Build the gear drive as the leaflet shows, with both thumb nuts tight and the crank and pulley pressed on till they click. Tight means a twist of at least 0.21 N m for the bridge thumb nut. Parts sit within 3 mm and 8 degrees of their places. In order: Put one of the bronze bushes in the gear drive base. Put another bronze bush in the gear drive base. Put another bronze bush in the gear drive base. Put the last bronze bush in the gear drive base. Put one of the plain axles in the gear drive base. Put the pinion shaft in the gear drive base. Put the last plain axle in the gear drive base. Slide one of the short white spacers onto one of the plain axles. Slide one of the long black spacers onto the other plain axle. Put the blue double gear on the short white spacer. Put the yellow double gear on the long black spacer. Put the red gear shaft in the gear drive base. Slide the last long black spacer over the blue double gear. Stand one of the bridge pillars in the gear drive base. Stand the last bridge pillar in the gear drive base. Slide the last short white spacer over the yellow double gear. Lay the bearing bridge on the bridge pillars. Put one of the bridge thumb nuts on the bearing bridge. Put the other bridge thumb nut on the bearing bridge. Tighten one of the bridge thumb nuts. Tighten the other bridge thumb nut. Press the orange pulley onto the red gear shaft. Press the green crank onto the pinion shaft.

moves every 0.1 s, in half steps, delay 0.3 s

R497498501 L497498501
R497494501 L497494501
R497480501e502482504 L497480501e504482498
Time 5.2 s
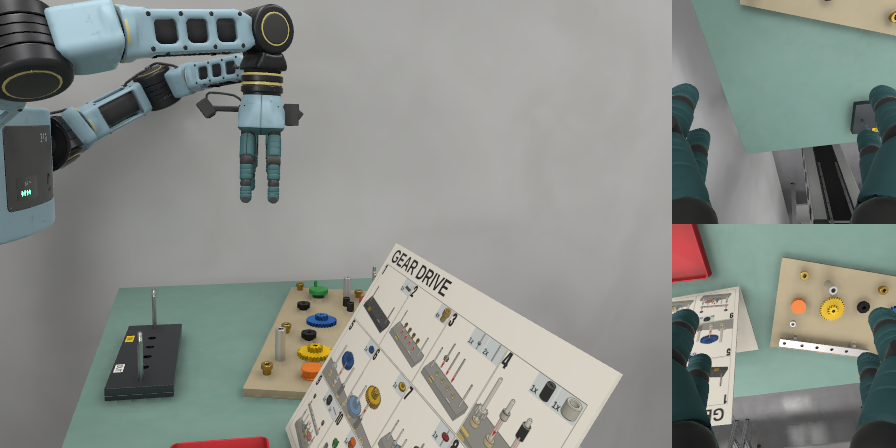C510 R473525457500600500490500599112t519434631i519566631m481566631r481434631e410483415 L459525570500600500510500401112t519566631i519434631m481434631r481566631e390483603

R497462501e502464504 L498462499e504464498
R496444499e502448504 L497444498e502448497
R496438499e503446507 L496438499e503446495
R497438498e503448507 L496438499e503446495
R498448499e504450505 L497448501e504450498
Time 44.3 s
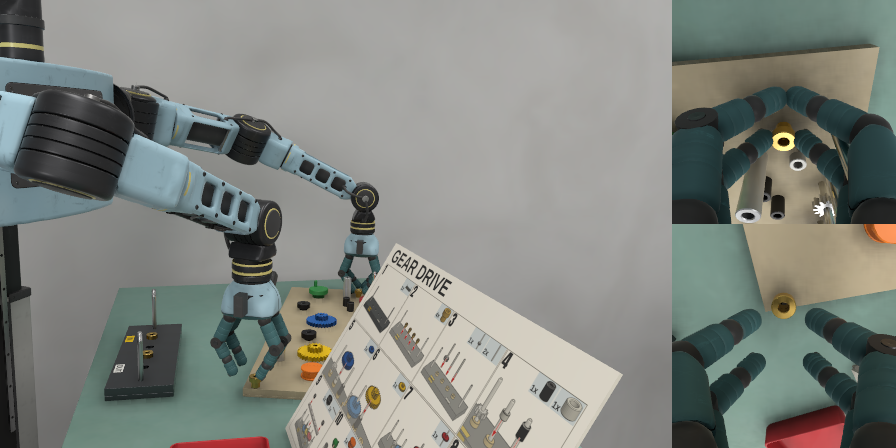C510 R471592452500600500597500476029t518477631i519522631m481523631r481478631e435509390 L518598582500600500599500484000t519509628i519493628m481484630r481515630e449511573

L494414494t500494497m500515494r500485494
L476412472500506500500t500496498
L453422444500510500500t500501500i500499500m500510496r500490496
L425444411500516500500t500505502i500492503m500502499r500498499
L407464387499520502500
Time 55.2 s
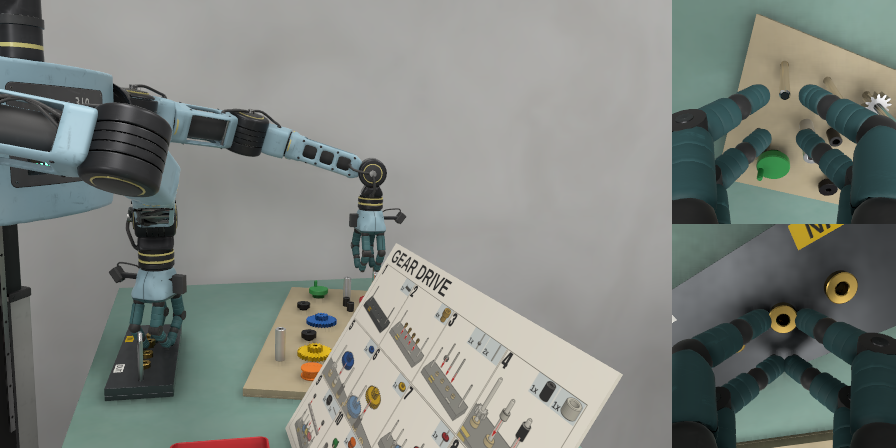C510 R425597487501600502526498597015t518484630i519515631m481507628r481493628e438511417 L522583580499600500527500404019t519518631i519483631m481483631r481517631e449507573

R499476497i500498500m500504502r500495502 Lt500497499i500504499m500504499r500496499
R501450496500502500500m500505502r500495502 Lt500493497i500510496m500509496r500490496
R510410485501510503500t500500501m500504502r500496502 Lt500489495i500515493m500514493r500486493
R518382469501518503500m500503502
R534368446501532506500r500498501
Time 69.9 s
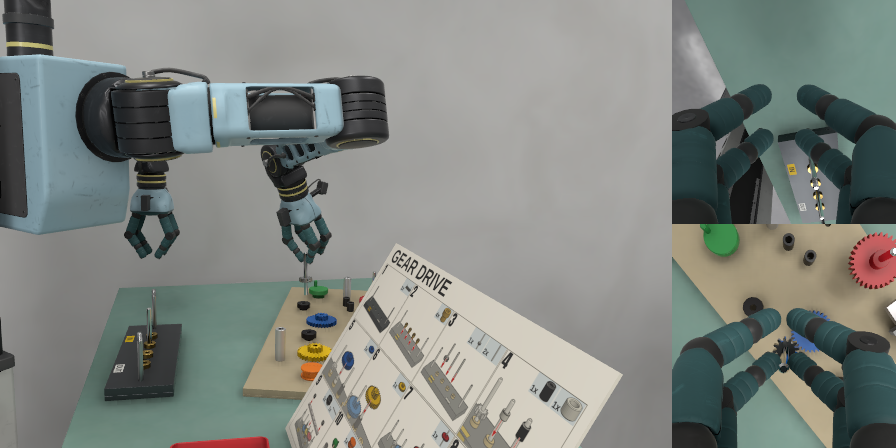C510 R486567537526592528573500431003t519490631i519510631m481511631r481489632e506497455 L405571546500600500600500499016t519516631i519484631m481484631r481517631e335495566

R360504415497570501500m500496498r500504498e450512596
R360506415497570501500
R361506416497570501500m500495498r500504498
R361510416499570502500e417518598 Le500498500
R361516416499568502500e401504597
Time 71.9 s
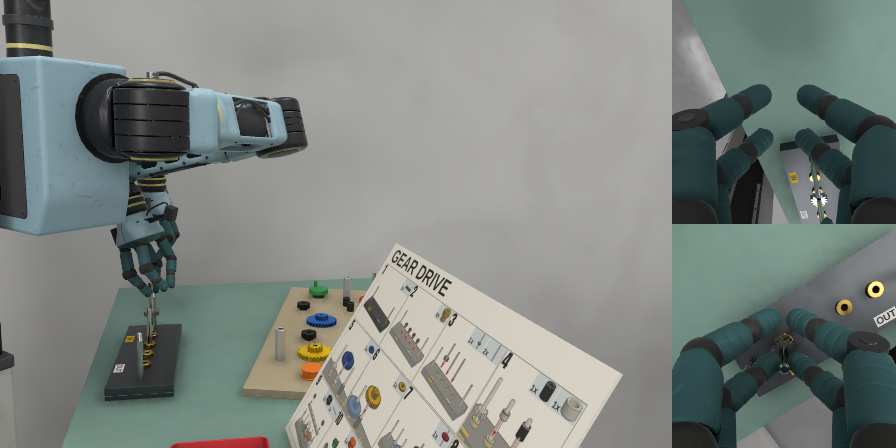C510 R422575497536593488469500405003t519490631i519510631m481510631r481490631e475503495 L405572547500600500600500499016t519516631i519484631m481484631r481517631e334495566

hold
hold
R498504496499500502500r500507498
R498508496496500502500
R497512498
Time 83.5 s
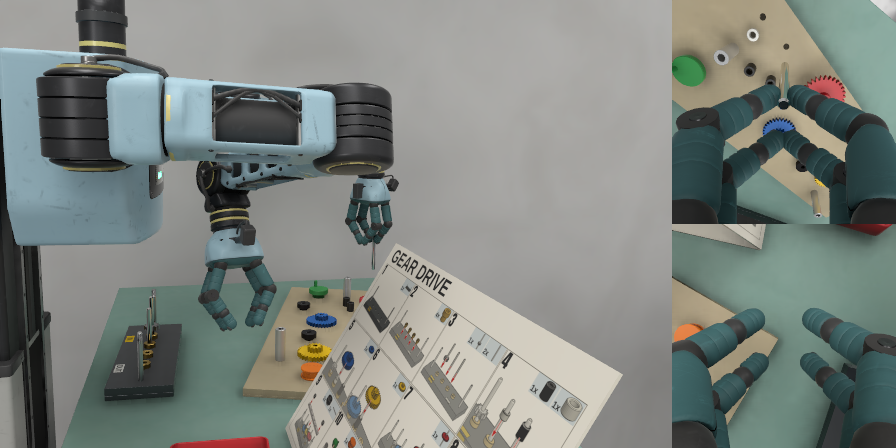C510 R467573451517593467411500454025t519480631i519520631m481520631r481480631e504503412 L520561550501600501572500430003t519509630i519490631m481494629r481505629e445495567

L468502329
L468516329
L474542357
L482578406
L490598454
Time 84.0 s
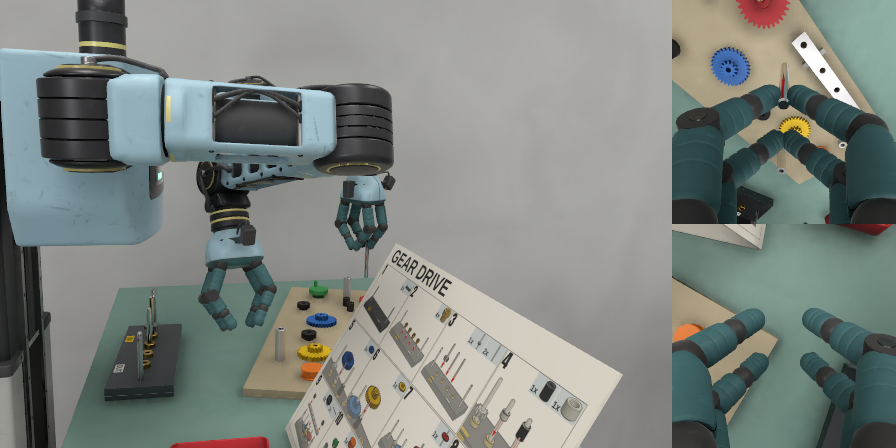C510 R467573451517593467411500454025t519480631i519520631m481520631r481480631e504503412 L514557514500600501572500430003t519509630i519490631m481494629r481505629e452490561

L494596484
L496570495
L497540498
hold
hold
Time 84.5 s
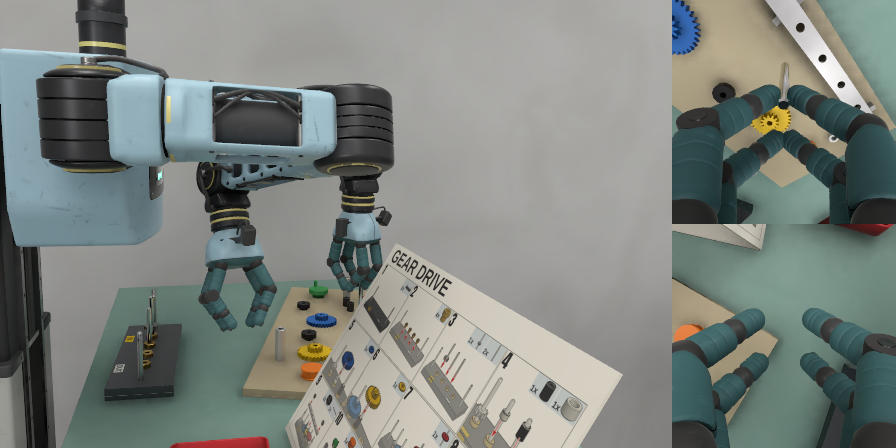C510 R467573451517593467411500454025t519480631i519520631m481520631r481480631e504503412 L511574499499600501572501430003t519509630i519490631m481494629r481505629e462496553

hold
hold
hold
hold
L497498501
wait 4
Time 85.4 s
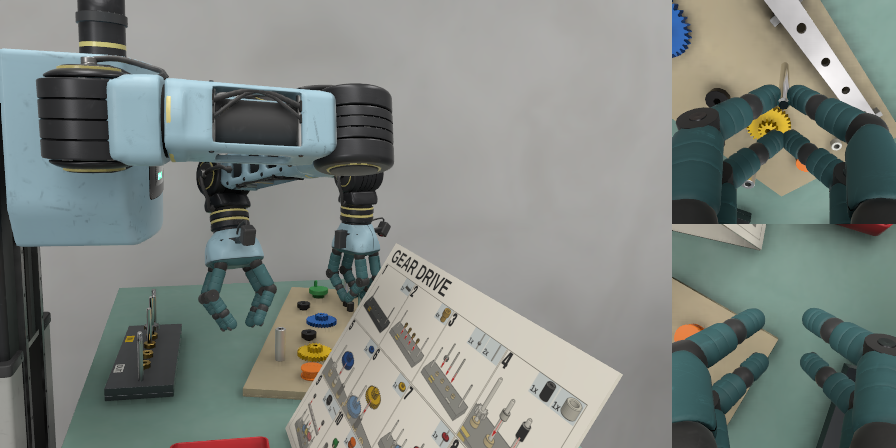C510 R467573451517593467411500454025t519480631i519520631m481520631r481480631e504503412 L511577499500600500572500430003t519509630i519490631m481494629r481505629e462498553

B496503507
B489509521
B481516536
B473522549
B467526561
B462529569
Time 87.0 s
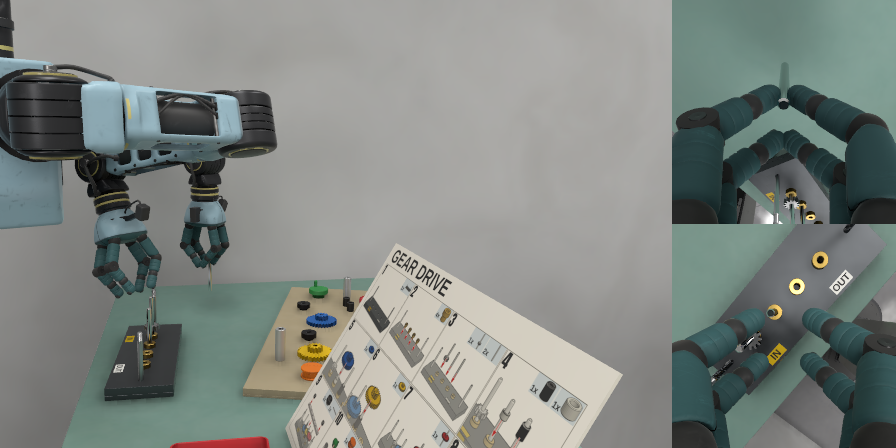C510 R412573490531593479443500418025t519480631i519520631m481520631r481480631e464503472 L428577553500600500596500472003t519509630i519490631m481494629r481505629e361499577

hold
hold
hold
hold
hold
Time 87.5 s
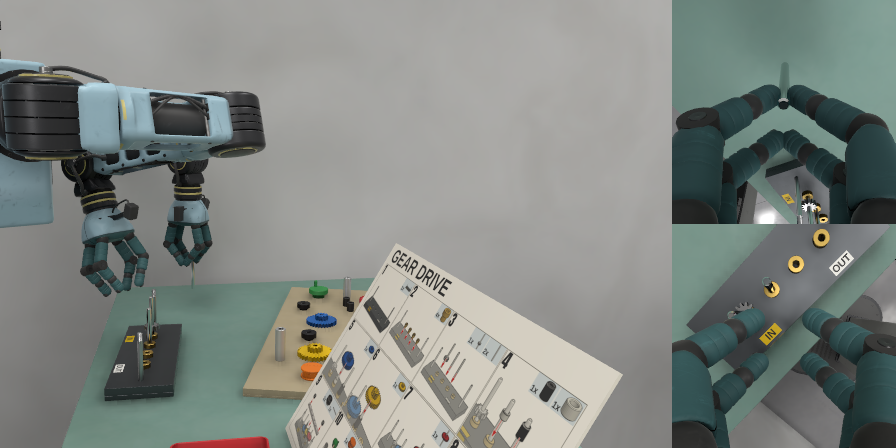C510 R408574491531593480446500416025t519480631i519520631m481520631r481480631e459503476 L422577555500600500597500476003t519509630i519490631m481494629r481505629e352499577

hold
hold
hold
hold
R523488491500512500500
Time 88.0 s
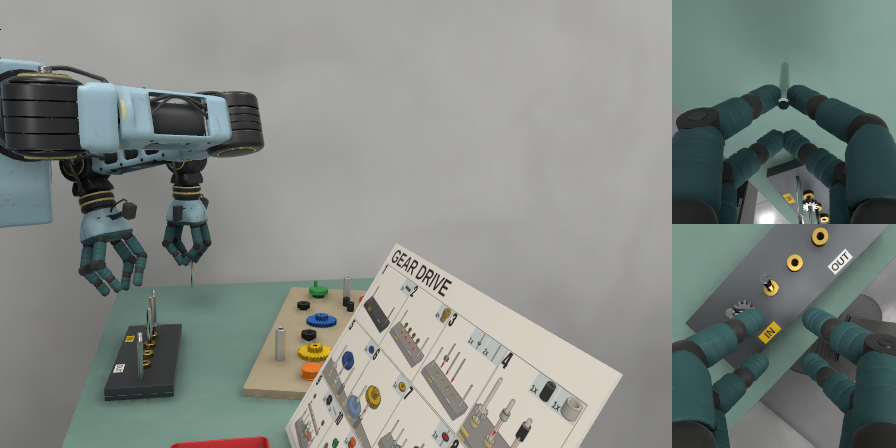C510 R407573491532593480446500416025t519480631i519520631m481520631r481480631e459503476 L421577555500600500597500476003t519509630i519490631m481494629r481505629e351498577

R553478483500526500500
R594476472500544500500
R624482463500556500500 Li500516492
R642490458500566500500
R648498455498570499500
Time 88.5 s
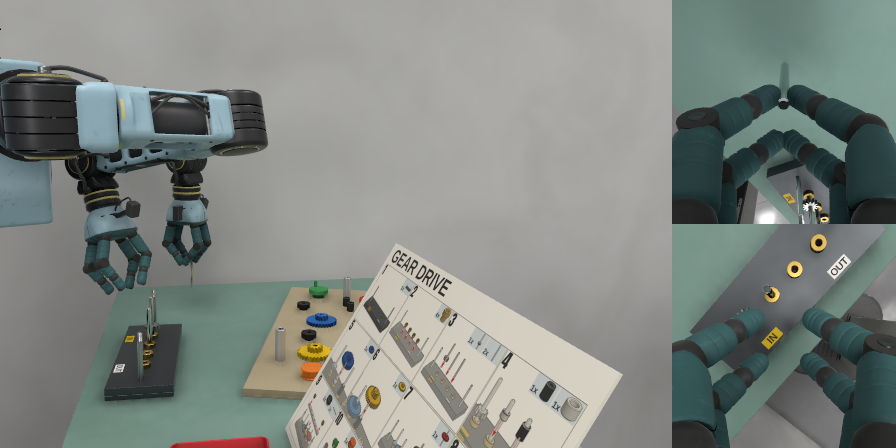C510 R409572491531593479444500417025t519480631i519520631m481520631r481480631e462502473 L421577555500600500597500476003t519509630i519490631m481494629r481505629e351498577

R647504454498572499500
R647508457499570497500
R647512457499570497500
R648518455499570497500
R648522455499570497500
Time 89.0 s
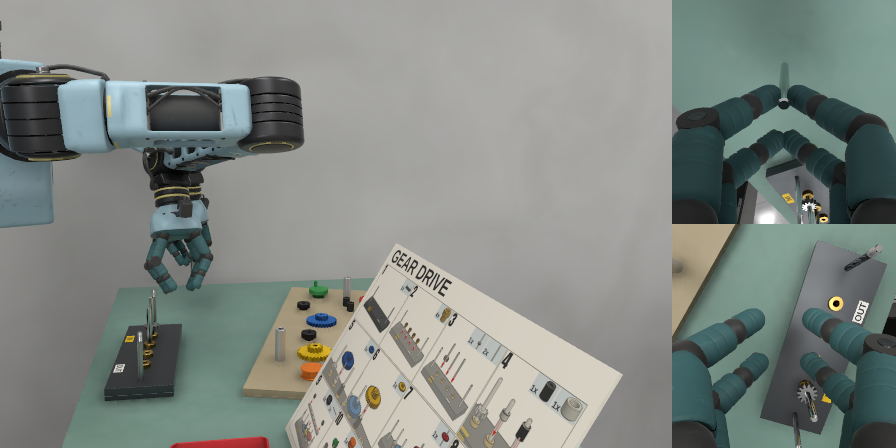C510 R440570482516593467411499454025t519480631i519520631m481520631r481480631e477499443 L421577555500600500597500476002t519509630i519491630m481494629r481505629e351498577

R647528454499570497500
R646532456499568497500e497510454
R643540456499566497500e497510476
R639552459499564497500
R631564460499560497500
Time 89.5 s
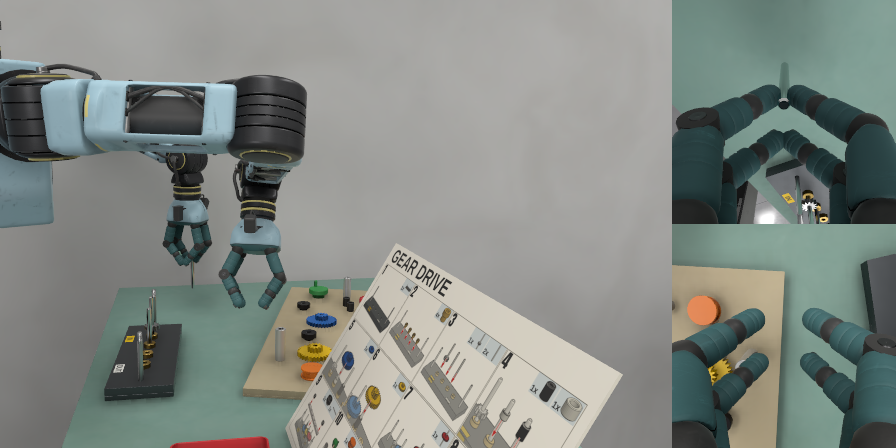C510 R471574473497593463400499505025t519480631i519520631m481520631r481480631e479501420 L421577555500600500597500476002t519509630i519491630m481494629r481505629e351498577

R601572469499548497500
R565570479501532496500
R532550488501516496500
hold
hold
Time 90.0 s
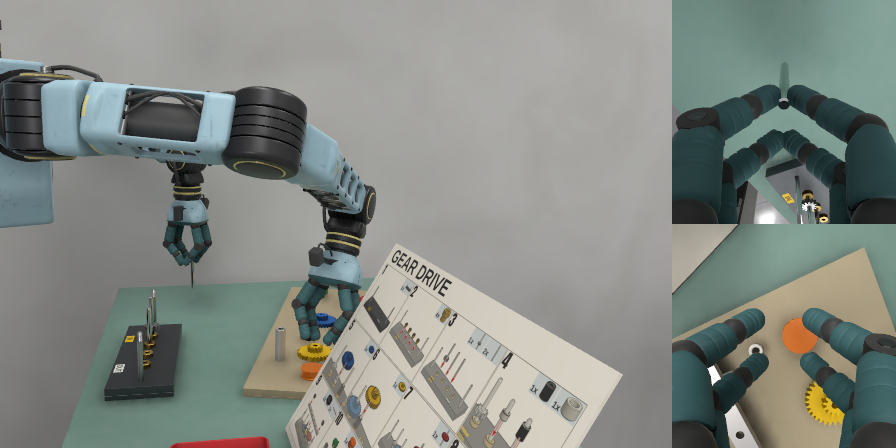C510 R500586464480592468413498550025t519480631i519520631m481520631r481480631e478505419 L421577555500600500597500476002t519509630i519491630m481494629r481505629e351498577

hold
hold
hold
hold
R496498502
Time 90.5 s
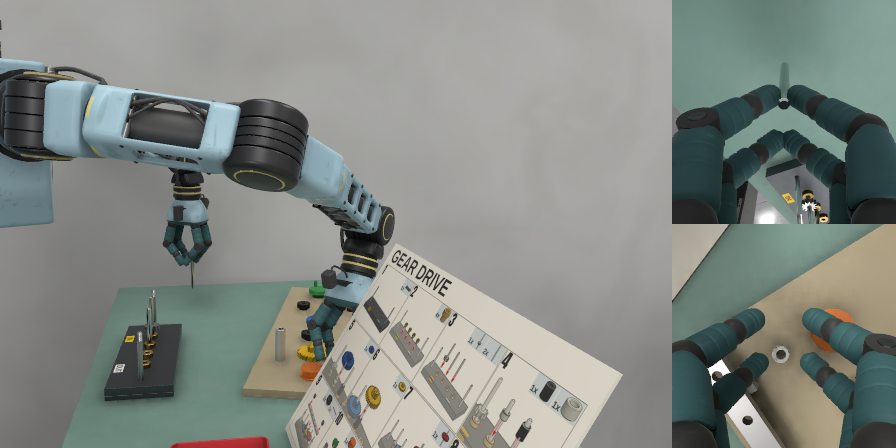C510 R504592463479593469417500556025t519480631i519520631m481520631r481480631e478508421 L421577555500600500597500476002t519509630i519491630m481494629r481505629e351498577

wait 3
R497498501
hold
hold
R501516496
R503532492
R503534492
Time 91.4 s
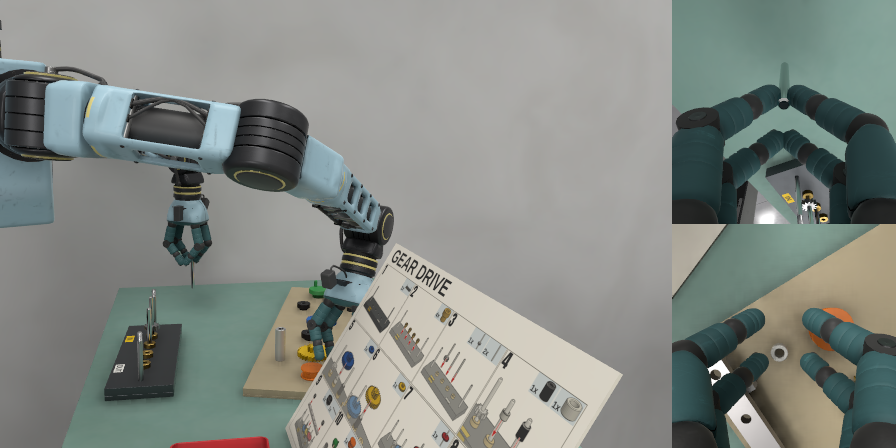C510 R504592463479593469417500556025t519480631i519520631m481520631r481480631e478508421 L421577555500600500597500476002t519509630i519491630m481494629r481505629e351498577

R499522497
R497510498
R496506499
R497502501500500500500
hold
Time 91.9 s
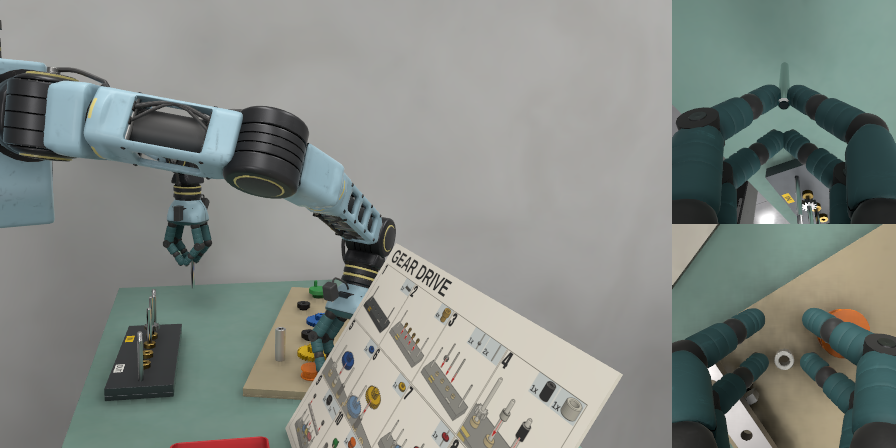C510 R504597462479593469417500556025t519480631i519520631m481520631r481480631e478510423 L421577555500600500597500476002t519509630i519491630m481494629r481505629e351498577

R498502499
hold
hold
Rt500505500i500494500m500496500r500504500 L498472484
R498500499 L499446466
Rt500505500m500496500 L499426427
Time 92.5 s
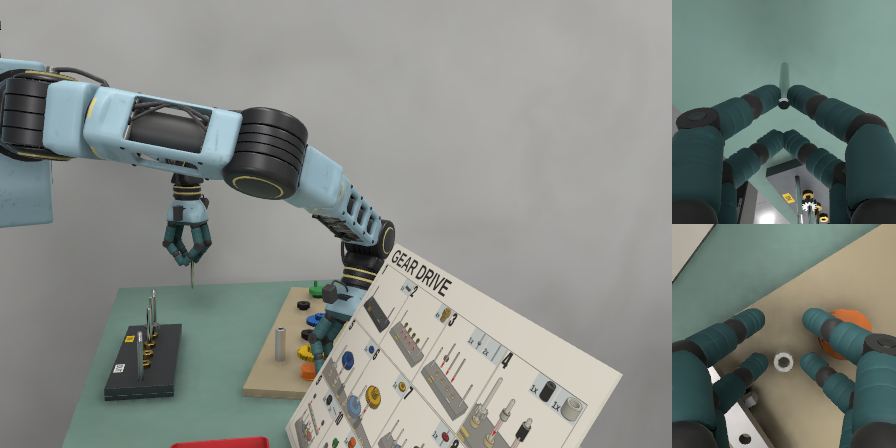C510 R504598462479593469417500556025t519480631i519520631m481520631r481480631e478511423 L421577555500600500597500476002t519509630i519491630m481494629r481505629e352498577

Rm500496500r500505500 L499424391
Rt500503499i500495498m500496499r500504499 L499434362
Rt500507498i500489496m500490497r500510497 L500446346
Rt500510496i500484493m500485494r500515494 L501460341
Ri500486494 L499468337
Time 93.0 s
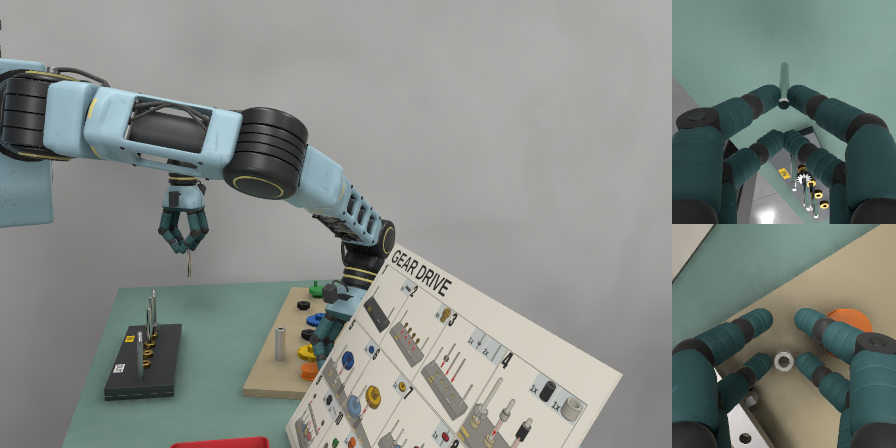C510 R504598463479593469417500556013t519485631i519515631m481516631r481483631e478511423 L421567545500600500597500476002t519509630i519491630m481494629r481505629e353494576

Rt500494502i500508503m500501501r500500501 L499476337e591482429
Rm500502502r500499502 L497482336e591486419
Rt500495502 L498492335e589490408
L499500337
R496498499 L499520347
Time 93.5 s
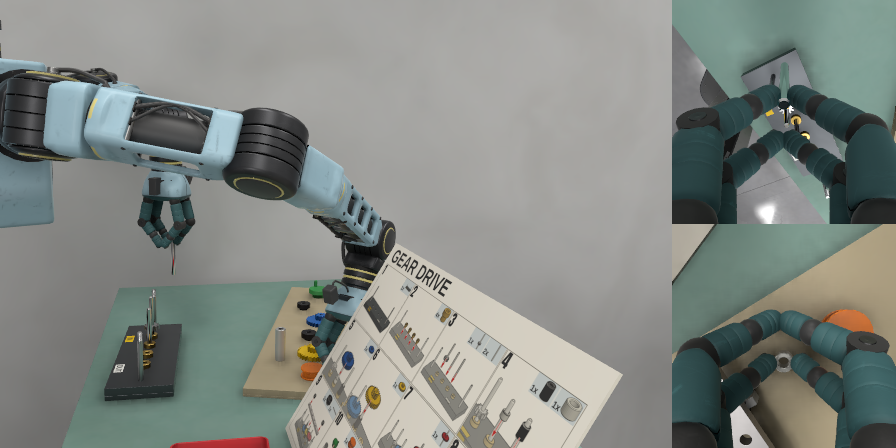C510 R504598462479593469417500556000t519491629i519505628m481513630r481486630e478511423 L422558511500600501597500476002t519509630i519491630m481494629r481505629e370488565

R496496499 L500542365
R496492499 L498574410
R497484501 L497596454
R494460501498496499500m500499499r500501499 L495596487
R489432505498488499500 L496580499
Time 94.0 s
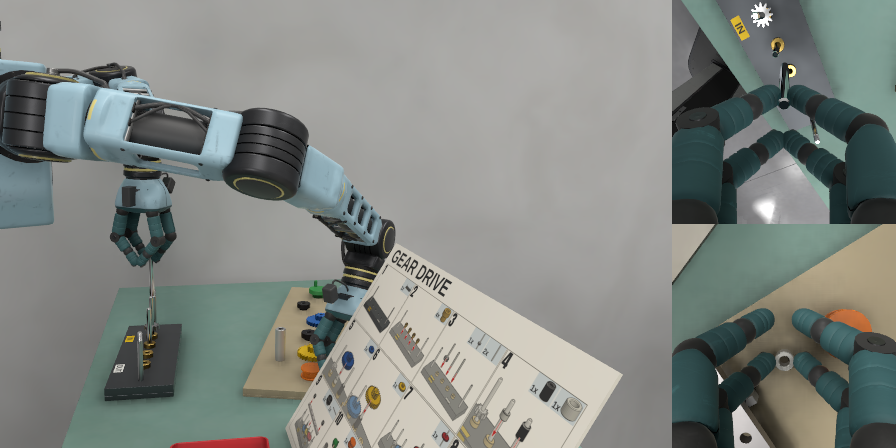C510 R504597462479593469417500556011t519486631i519513631m481515632r481486632e478511423 L422559478499600501597501476002t519509630i519491630m481494629r481505629e388488544

R477398509500468500500 L496550499
R464380510499448502500e500448471
R459392511499438502500
R461422512497440501500
R473458508497460501500m500498499
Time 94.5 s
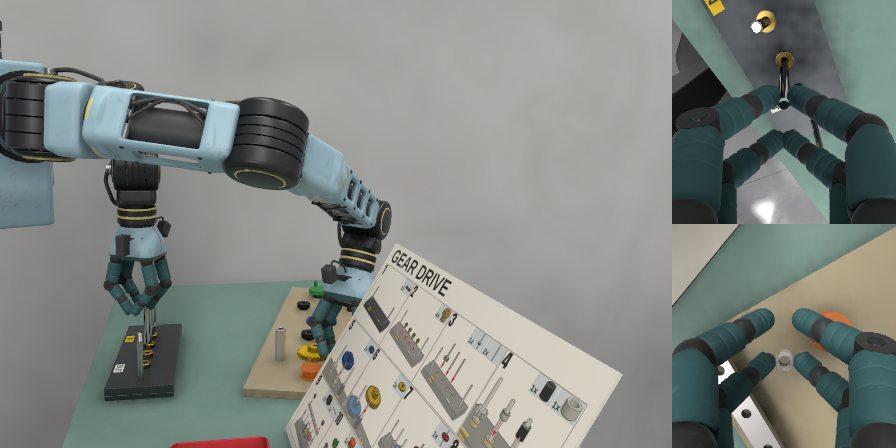C510 R503588463482593468413500550011t519486631i519513631m481515631r481486631e478506419 L422577472499600500597501476002t519509630i519491630m481494629r481505629e392497538

R485482504499480502500
R494494501499494502500
hold
Rm500499500
Rr500502499
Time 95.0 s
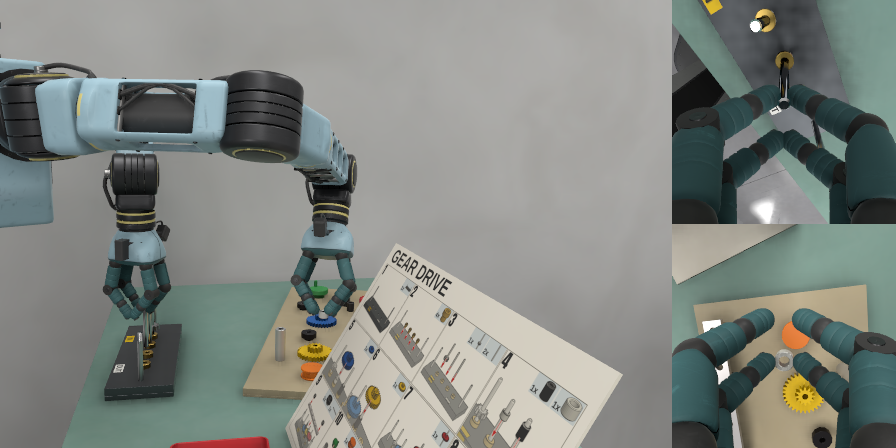C510 R497572465494593463401501516011t519486631i519513631m481514631r481485631e478500415 L422578472500600500597500476002t519509630i519491630m481494629r481505629e392497538

hold
Rm500498500 L496500502
hold
hold
hold
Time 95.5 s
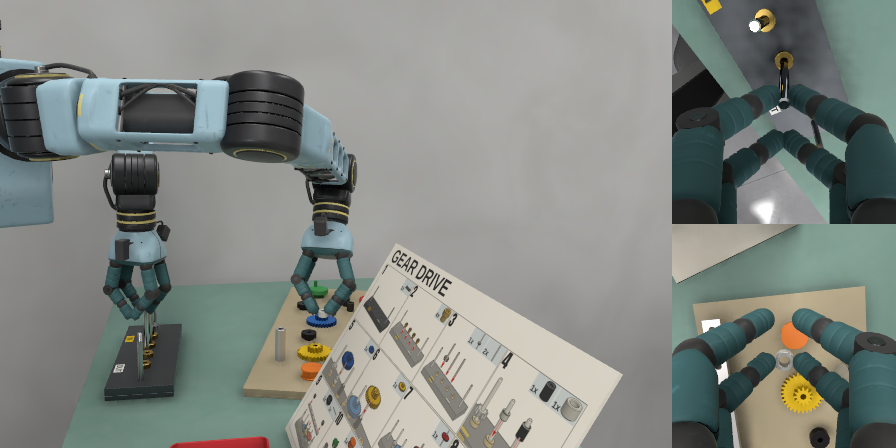C510 R497572465494593463401500516011t519486631i519513631m481515631r481486631e478500415 L422578472500600500597500476002t519509630i519491630m481494629r481505629e392497538

L496504502
L496510502
Rr500502500 L496514502
L497512501
L498510499
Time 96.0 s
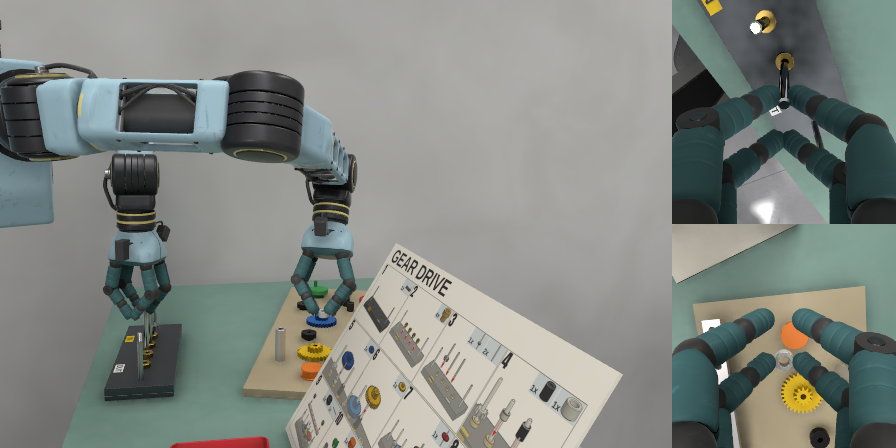C510 R497572465494593463401500516011t519486631i519513631m481514631r481486631e478500415 L422578472500600500597500476002t519509630i519491630m481494629r481505629e392497538

Rm500498499 L498508499
L497506501
hold
hold
hold
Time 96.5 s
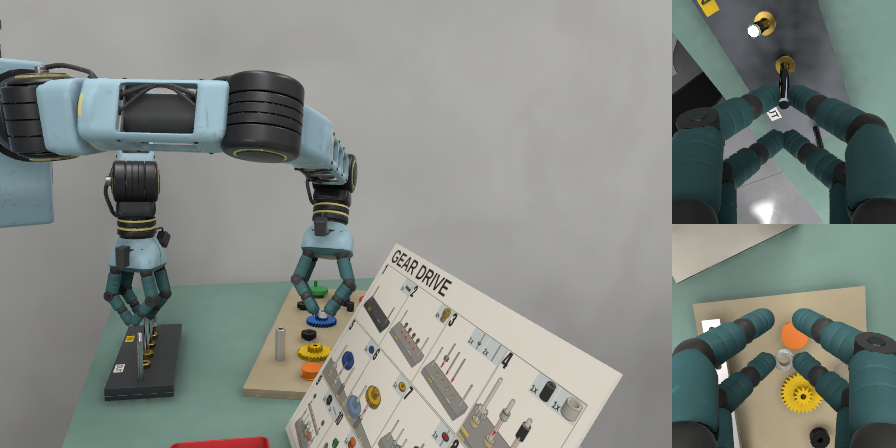C510 R497572465494593463401500516011t519486631i519513631m481514631r481486631e478500415 L422581473500600500597500476002t519509630i519491630m481494629r481505629e392498537

L497512501
L498522499
L497524498
L497516498t500493497i500512494m500508496r500492496
Rr500503499 Lt500498499i500504498m500503499r500497499
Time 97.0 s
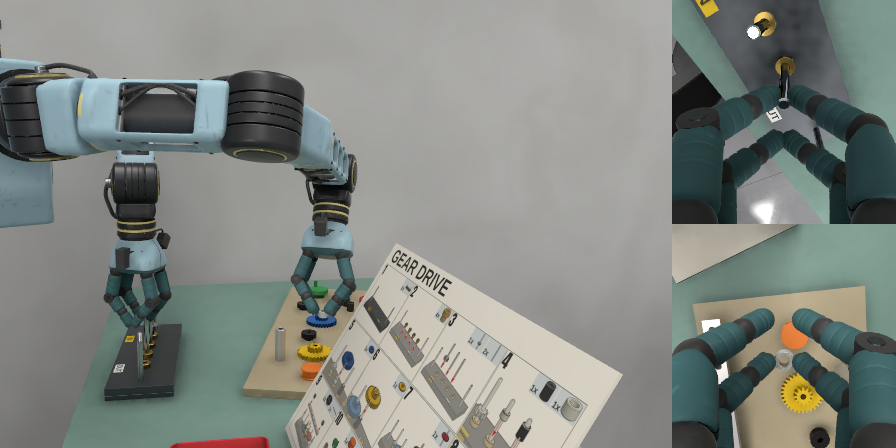C510 R497572465494593463401500516011t519486631i519513631m481514631r481486631e478500415 L422582473500600500597500476002t519509630i519491630m481494629r481505629e392498537

Lt500501500i500499500m500499500r500501500
Lt500503500i500497500m500497500r500503500
Lt500505500i500495500m500495500r500505500
hold
Lm500496501r500505501
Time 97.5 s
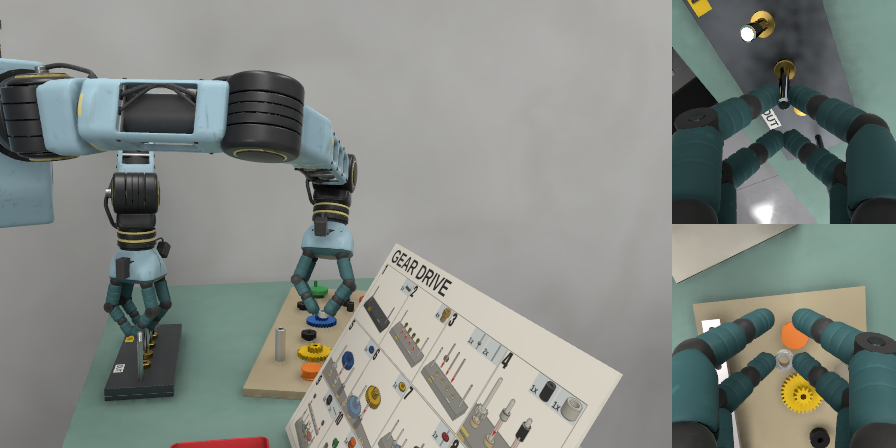C510 R497572465494593463401500516011t519486631i519513631m481514631r481486631e478500415 L422586473500600500597500476005t519510631i519489631m481493629r481506629e393500537

Lt500502500m500496501r500505501
Li500499500m500496501r500505501
hold
Rr500503498 Lm500498501
Lm500498501
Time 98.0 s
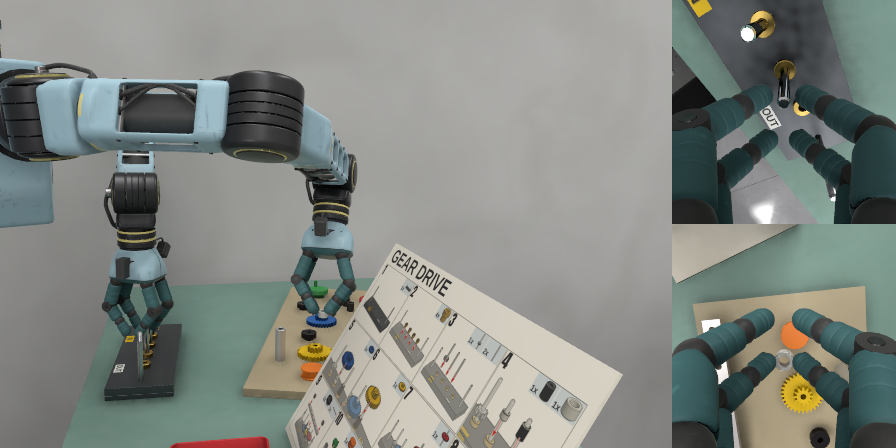C510 R497572465494593463401500516011t519486631i519513631m481514631r481486631e478500415 L422586473500600500597500476015t519515631i519485631m481487630r481513630e393500537

L497496501i500499500
Rm500497499r500502499 L497482501
L497462501
Rr500502500 L497440501
R493496500 L494424506
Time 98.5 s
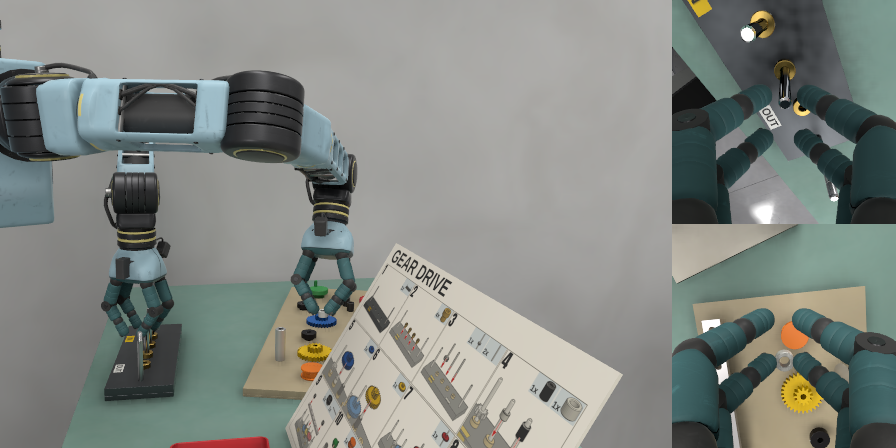C510 R497572465494593463401500516011t519486631i519513631m481514631r481486630e478500415 L422585473500600500597500476016t519516631i519484631m481484631r481516630e393500537

R475484505500496500500 L481422538
R448472513500492500500 L464428575
R407466524500488500500 L448448610
R375470531500484500500 L440466628
R354480534500480500500 L437482636
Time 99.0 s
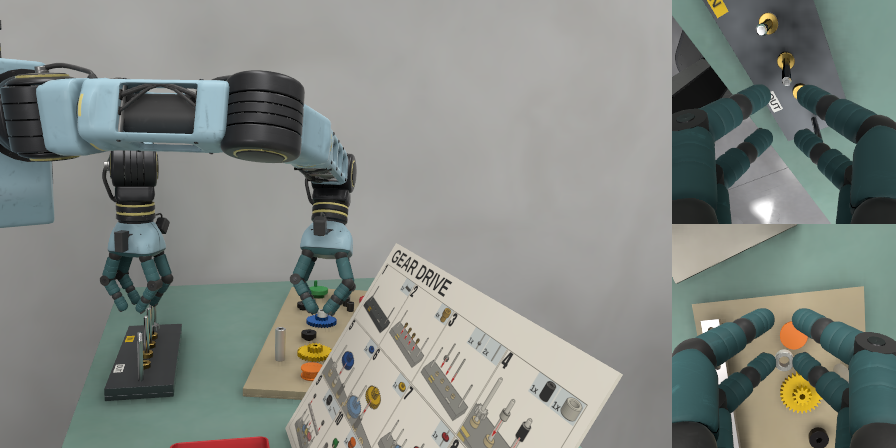C510 R497572465494593463401500516011t519486631i519513631m481514631r481486631e478500415 L421575473500600500597500476017t519516631i519483631m481484631r481516631e391494540

R348490535499480502500e506490545 L436490638
R346496536499480502500 L436498638
R346502536499480502500 L436504638
R346506536501480503500 L436512638
R346512536501480503500 L437520633
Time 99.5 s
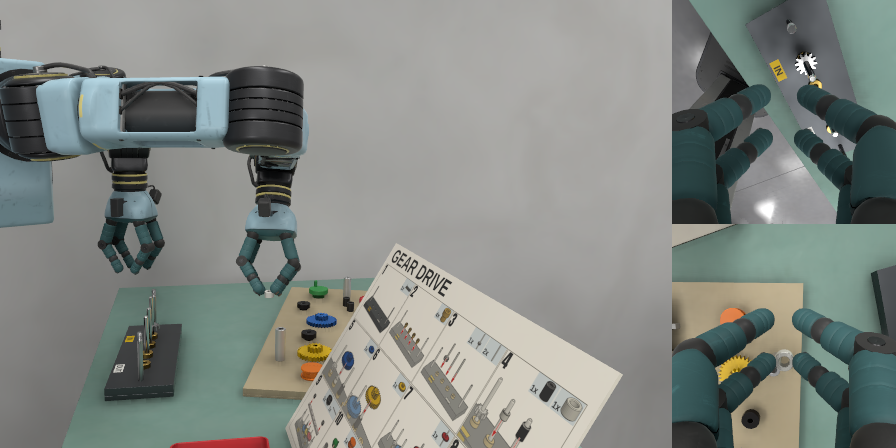C510 R475566471499593463400501504011t519486631i519513631m481514631r481486631e478498418 L411566497501600499597499476017t519516631i519483631m481484631r481516631e372487563

R347520534499480504500 L445530610
R352528533499480504500 L458536583
R377538528501484503500e468524616 L475528548
R410542519501488503500
R447534510
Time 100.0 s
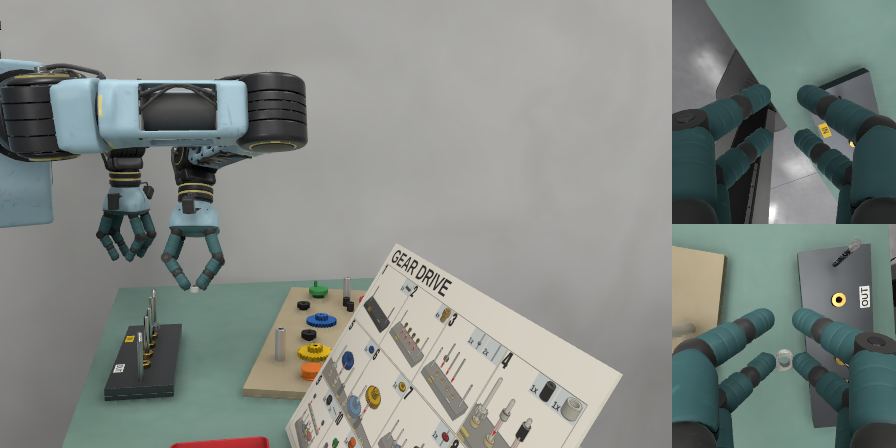C510 R439568480506593462401501487011t519486631i519513631m481514631r481486631e478498439 L397568529501600499597499476017t519516631i519483631m481484631r481516631e344489578

L499500497
hold
hold
hold
hold
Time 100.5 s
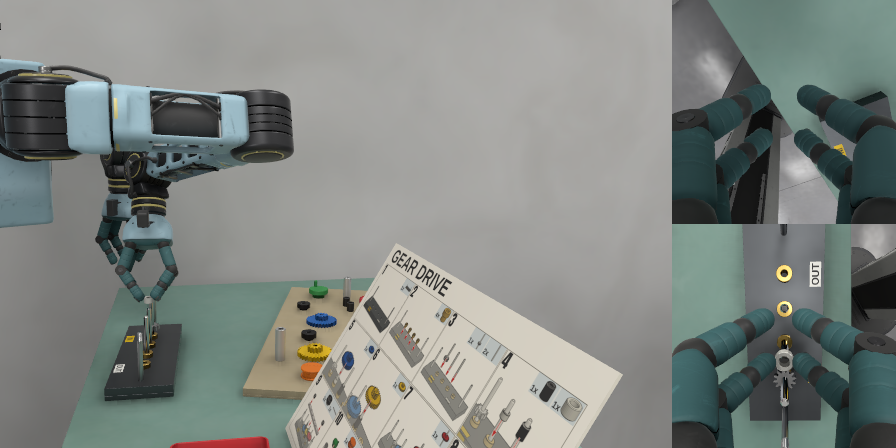C510 R421575484508592463402500479011t519486631i519513631m481514631r481486631e472503457 L394572535500600500597500476017t519516631i519483631m481484631r481516631e338491580

hold
R499500497
R501500496 L502500497
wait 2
Rr500503500 L499498497
hold
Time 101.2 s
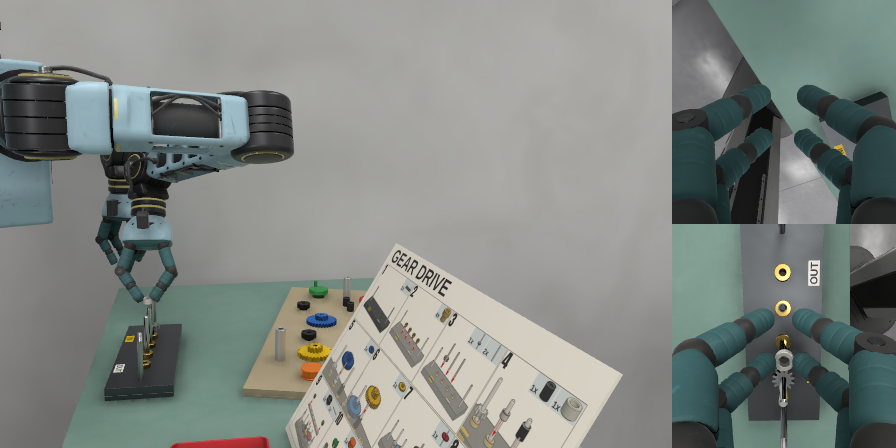C510 R421575484508593463402500479011t519486631i519513631m481514631r481486631e473503457 L394572535500600500597500476017t519516631i519483631m481484631r481516631e338491580

Rm500497500
hold
hold
hold
Rm500497499
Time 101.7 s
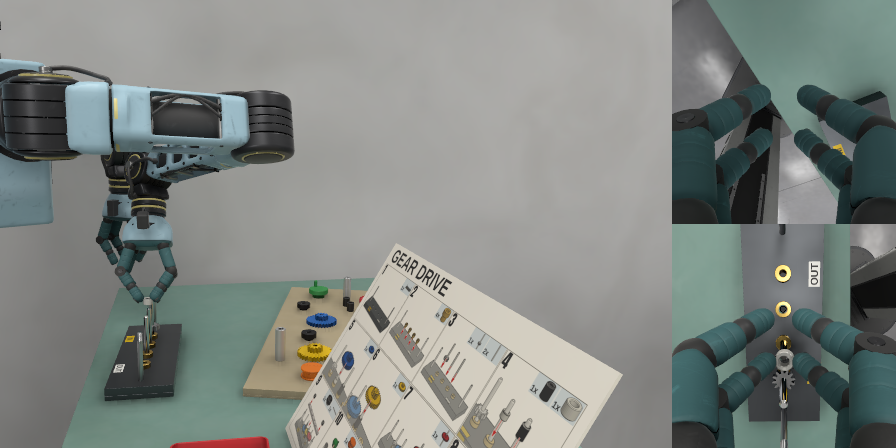C510 R421575484508593463402500479011t519486631i519513631m481514631r481486632e473503456 L394572535500600500597500476017t519516631i519483631m481484631r481516631e338491580

R498502499501500498500
R499508502m500497498r500502498
R499512502501500496500
R500512500
R498512499501500498500r500503499
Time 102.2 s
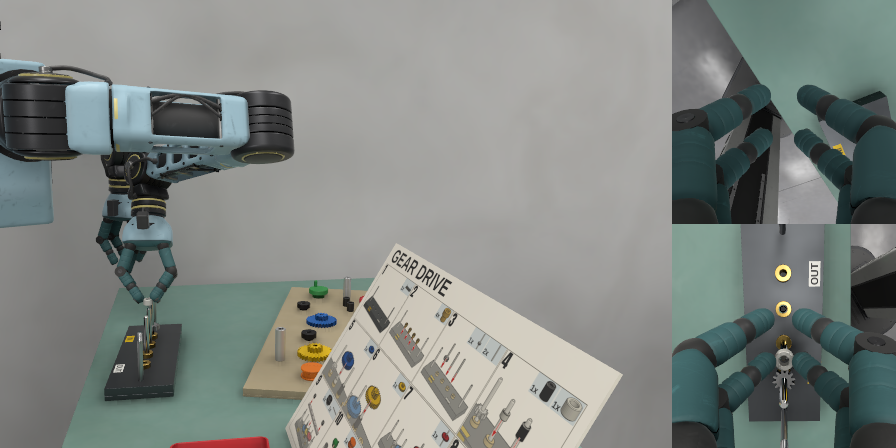C510 R421576484508593463402500479011t519486631i519513631m481514632r481486632e473503457 L394572535500600500597500476017t519516631i519483631m481484631r481516631e338491580

R498512499
R498510499
hold
hold
hold
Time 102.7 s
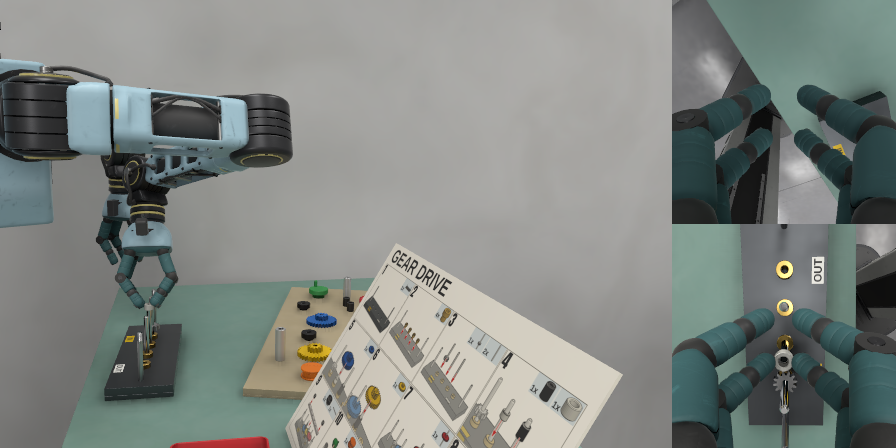C510 R421578484509593463402502479011t519486631i519513631m481513631r481486631e472504458 L394572535500600500597500476017t519516631i519483631m481484631r481516631e338491580

R499518497
R499534497m500498500
R499548497r500504499
R499550497
R499552497
R498550499
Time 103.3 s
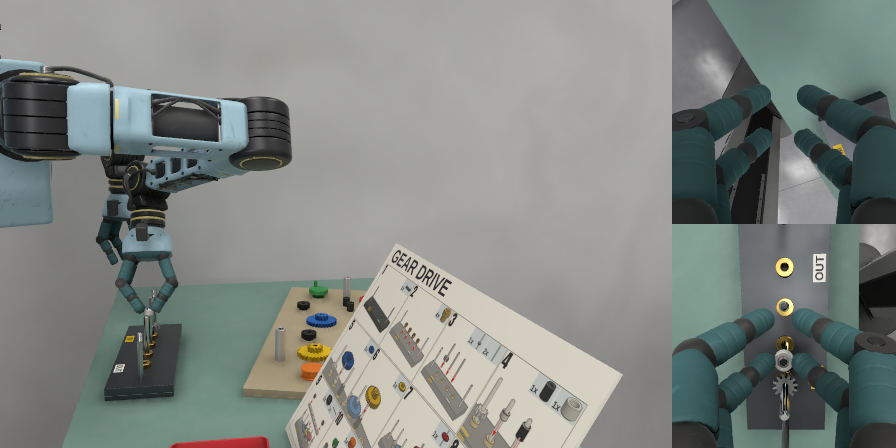C510 R421580484509593464402502479011t519486631i519513631m481513631r481486631e472506458 L394572535500600500597500476017t519516631i519483631m481484631r481516631e338491580

R498536499
R498522499t500495500i500506500m500503499r500497500
Rm500504499r500496500
Rm500504499r500496500
Ri500502500m500503500r500497500
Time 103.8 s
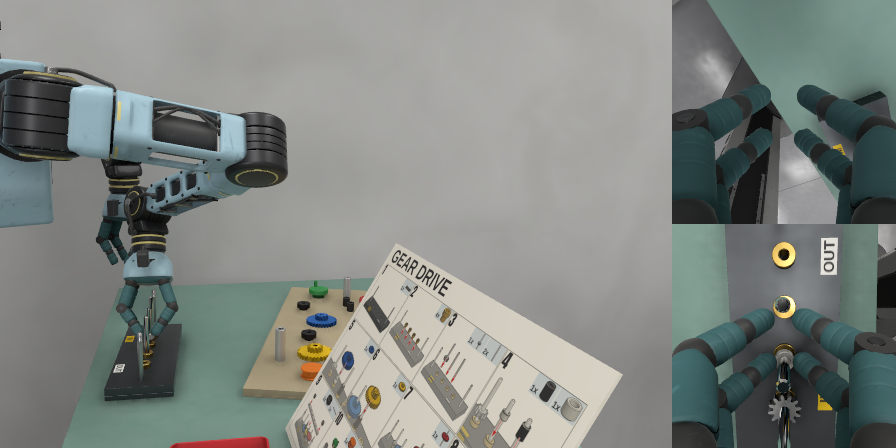C510 R421592484509592463402501479011t519486631i519513631m481514631r481486631e470512460 L394572535500600500597500476017t519516631i519483631m481484631r481516631e338491580

Rr500498500
hold
Rr500499500
hold
R499496497
R499480497
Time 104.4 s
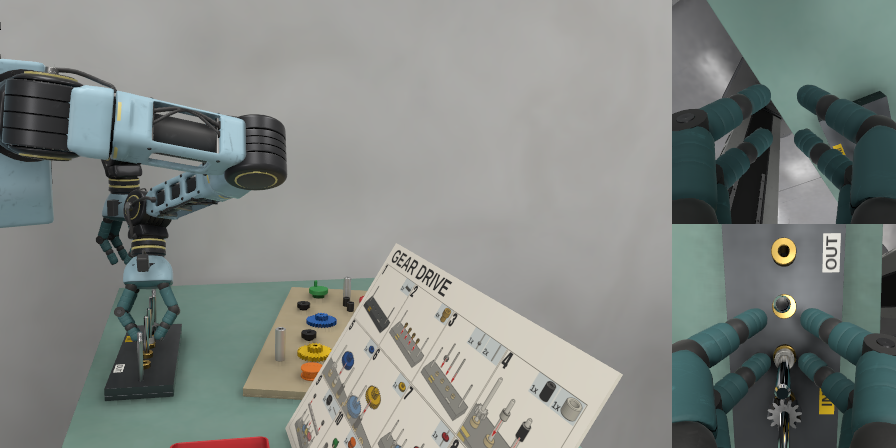C510 R421593484509593464402502479022t519481631i519519631m481519631r481481631e470512460 L394572535500600500597500476017t519516631i519483631m481484631r481516631e338491580

R499460497
R498434499
R500416500t500498500i500502500m500502500r500498500
R501404498500498500500
R511402502500492500500i500501500
R549418516505466503500
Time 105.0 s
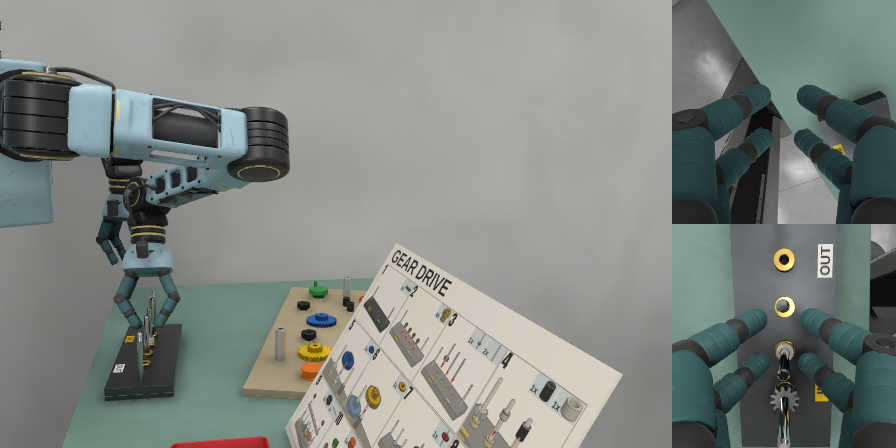C510 R421586484509593464402502479022t519481631i519519631m481519631r481481631e471509459 L394572535500600500597500476017t519516631i519483631m481484631r481516631e338491580

R596440533510436507500
R633466546513412509500
R648484552515402510500e524470415
R653496552515398513500 Le504494498
R654502554514396515500
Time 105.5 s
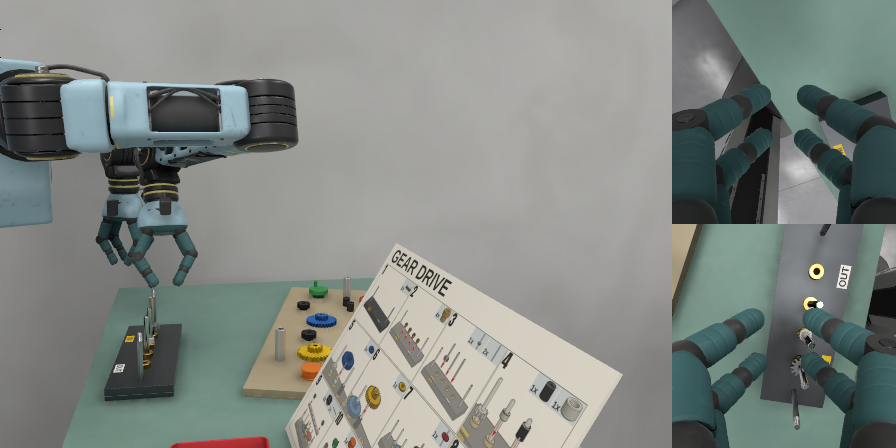C510 R432568488514595471410500457025t519479631i519521631m481521631r481479631e474499452 L394572535500600500597500476017t519516631i519483631m481484631r481516631e338491580

R654506554512396515500
R654514554509398516500
R654520554508398517500
R654526554505400518500
R653538552502400518500
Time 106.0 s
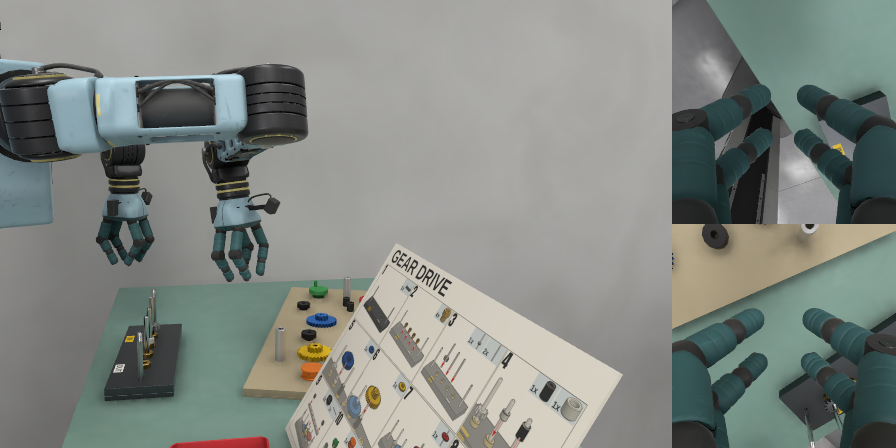C510 R461568499516598491457499410025t519479631i519521631m481521631r481479631e478496435 L394572535500600500597500476017t519516631i519483631m481484631r481516631e338490580

R644548551499406516500
R615560541499424512500
R579562529501446506500
R542546514502470501500
hold
